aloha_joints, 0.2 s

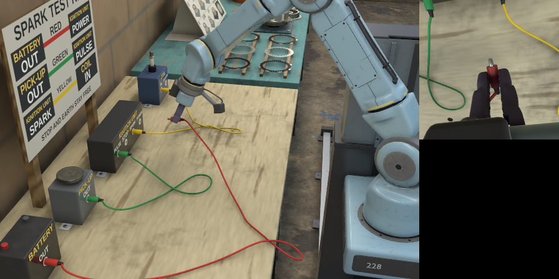R joints 115 32 7 101 6 30 -42, -104 -556 966, 4 -39 -92, -100 -8 -1, 12. Torso joints 503. Base. Camera 1106 -218 1619, -85 -18 -50, -20 98 -1
[1.999, 0.563, 0.121, 1.771, 0.105, 0.521, -0.740, 0.16, 0.503, 0.000, 0.000, 0.000]

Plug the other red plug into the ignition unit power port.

[2.019, 0.655, 0.086, 1.595, 0.067, 0.615, -0.762, 0.00, 0.503, 0.000, 0.000, 0.000]
